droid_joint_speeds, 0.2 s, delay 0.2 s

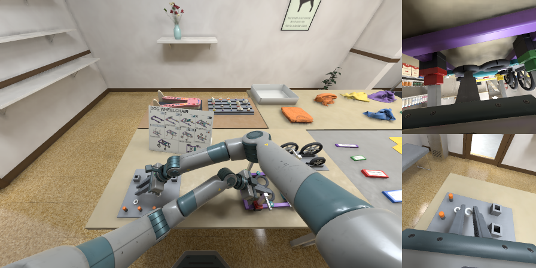R joints 70 0 -109 91 -110 22 -2, 433 306 58, -11 76 -64, 99 14 0, 21. L joints 25 -5 -59 87 -127 53 -38, 431 -337 39, -3 -87 -50, 100 -3 0, 0. Torso joints 805. Base. Head 0 43. Camera 138 1 710, 73 0 -68, 0 -100 0

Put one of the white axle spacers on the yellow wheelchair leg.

[0.00, 0.00, 0.00, 0.01, 0.00, 0.00, 0.00, 1.00, -0.03, 0.02, -0.05, 0.07, 0.00, 0.03, 0.00, 1.00, 0.000, 0.020, -0.036, 0.07, 0.00, 0.00]
